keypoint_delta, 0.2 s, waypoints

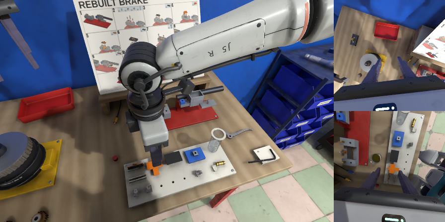R -37 391 210, 0 100 1, 29 1 -96, 66. L -341 195 306, -18 97 18, 71 0 70, 60. Base. Head 0 48. Camera 482, 0 74 67, 100 0 0

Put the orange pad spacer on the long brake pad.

R500524484500501498500499498 L500500500 B500500500 E500500
